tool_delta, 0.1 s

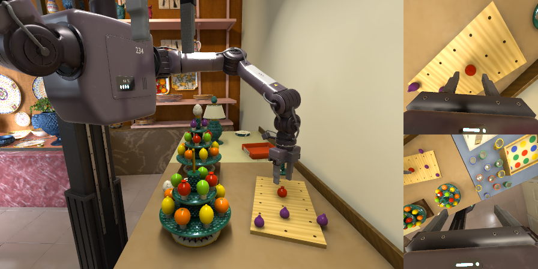R -46 -62 315, 0 100 0, -40 0 -92, 110. L 290 346 674, 0 100 0, 89 0 46, 53. Base. Camera 1290, -1 25 97, 100 2 0

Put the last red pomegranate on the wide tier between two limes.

R500500500 L500499530 B500500500
